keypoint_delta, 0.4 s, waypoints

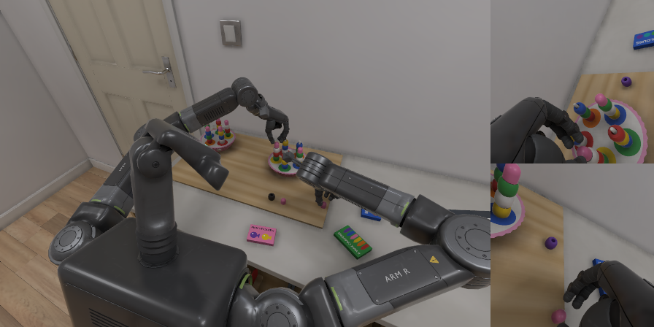R 211 596 523, 0 100 0, 77 0 64, 26, tips 15 26 124, 24 67 125, 6 67 125, -10 40 66, -21 39 60. L 79 501 731, 0 100 0, -93 0 -37, 15, tips 15 -31 125, 24 -61 126, 6 -62 126, -10 -40 66, -21 -39 59. Base. Camera 1403, -4 64 77, 100 7 0

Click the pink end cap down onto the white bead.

R500518500504500503497500498t500500500i500500500m501500500l500500500 L501501500513501506485501495t500492499i499506499m500505499r500500500l500500500 B500500500
